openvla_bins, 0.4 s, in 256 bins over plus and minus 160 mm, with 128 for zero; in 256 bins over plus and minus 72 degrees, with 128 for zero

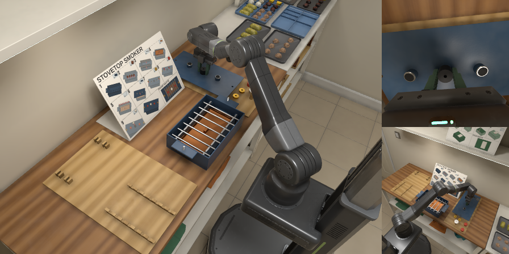R 64 -288 1581, -7 66 75, 84 45 -32, 34. Base. Camera 1036, 7 -66 -75

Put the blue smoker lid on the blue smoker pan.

162 107 106 129 123 122 55 128 128 128
